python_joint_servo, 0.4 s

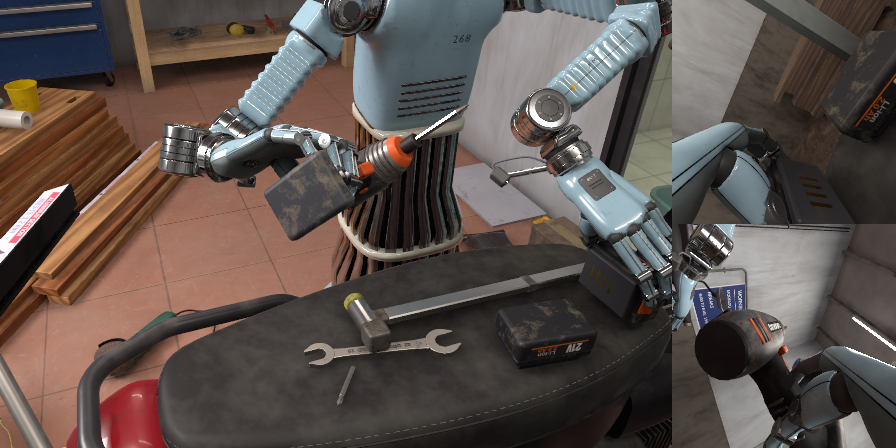R joints 14 45 33 91 119 -55 -94, 577 -401 229, 84 9 -53, 35 65 67, 35, tips 16 63 128, 25 114 128, 7 115 127, -11 117 122, -26 115 106. L joints 103 30 -100 87 46 -79 82, 657 18 77, 0 42 -91, -100 1 1, 107, tips 19 -29 127, 25 -153 127, 6 -151 127, -12 -151 123, -27 -148 107. Torso joints 307. Camera 1140 -594 598, -78 29 -55, 35 94 0
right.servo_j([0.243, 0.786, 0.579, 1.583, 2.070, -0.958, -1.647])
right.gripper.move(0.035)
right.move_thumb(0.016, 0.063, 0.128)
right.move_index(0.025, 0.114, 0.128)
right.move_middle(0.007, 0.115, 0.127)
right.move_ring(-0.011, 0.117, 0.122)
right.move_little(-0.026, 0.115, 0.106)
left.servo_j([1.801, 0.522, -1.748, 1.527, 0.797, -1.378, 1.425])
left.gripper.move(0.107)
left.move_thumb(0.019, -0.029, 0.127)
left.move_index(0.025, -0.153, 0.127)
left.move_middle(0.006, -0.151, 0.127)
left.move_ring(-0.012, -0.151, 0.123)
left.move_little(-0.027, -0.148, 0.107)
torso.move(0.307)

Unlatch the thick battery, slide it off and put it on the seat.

right.servo_j([0.241, 0.748, 0.620, 1.618, 2.018, -1.008, -1.901])
right.gripper.move(0.020)
right.move_thumb(0.018, 0.075, 0.126)
right.move_index(0.024, 0.105, 0.126)
right.move_middle(0.006, 0.111, 0.126)
right.move_ring(-0.011, 0.113, 0.122)
right.move_little(-0.027, 0.114, 0.106)
left.servo_j([1.769, 0.506, -1.756, 1.512, 0.765, -1.369, 1.443])
left.gripper.move(0.092)
left.move_thumb(0.018, -0.044, 0.129)
left.move_index(0.024, -0.141, 0.130)
left.move_middle(0.006, -0.143, 0.128)
left.move_ring(-0.012, -0.149, 0.124)
